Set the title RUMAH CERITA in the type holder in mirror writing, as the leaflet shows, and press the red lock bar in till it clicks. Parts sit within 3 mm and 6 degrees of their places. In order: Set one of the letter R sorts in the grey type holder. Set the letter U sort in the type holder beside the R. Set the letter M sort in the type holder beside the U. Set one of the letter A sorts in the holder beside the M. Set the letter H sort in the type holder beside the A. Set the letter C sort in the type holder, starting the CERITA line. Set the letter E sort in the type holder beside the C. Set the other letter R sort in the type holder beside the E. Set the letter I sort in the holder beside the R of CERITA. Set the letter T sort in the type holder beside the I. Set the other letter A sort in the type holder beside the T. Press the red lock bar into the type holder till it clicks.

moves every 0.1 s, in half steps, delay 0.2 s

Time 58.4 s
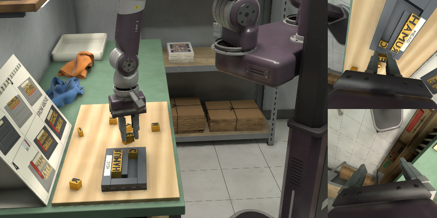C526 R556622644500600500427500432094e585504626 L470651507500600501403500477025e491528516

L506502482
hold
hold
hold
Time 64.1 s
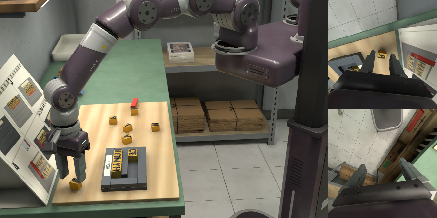C526 R556622644500600500427500432094e585504626 L436658471500600500408500539042e482557500

L503510500
hold
hold
L503496500500500500480
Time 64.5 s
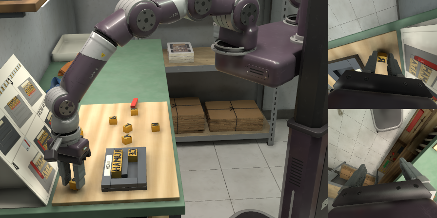C526 R556622644500600500427500432094e585504626 L436663471500600500408500539032e481561500

hold
hold
hold
hold
hold
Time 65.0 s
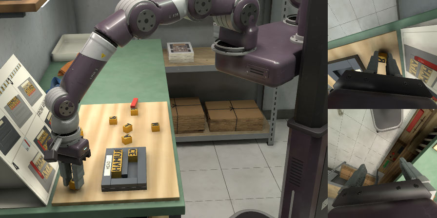C526 R556622644500600500427500432094e585504626 L436663471500600500408500539025e481561500

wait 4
L504476502
L505456503
L516448510500496500500
L533452519500490500500
L561460534500478500500
